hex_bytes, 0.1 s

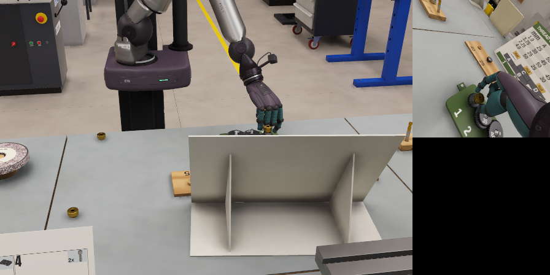R 182 639 1280, 0 100 0, 60 0 -80, 12, tips 3 27 125, 26 65 126, 7 45 69, -10 41 63, -22 41 56. Base. Camera 699, 0 47 88, 100 0 0

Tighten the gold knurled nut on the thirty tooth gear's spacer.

800800800800800800FFF8348328037E37CF7F4800800800800800800800800800800800800
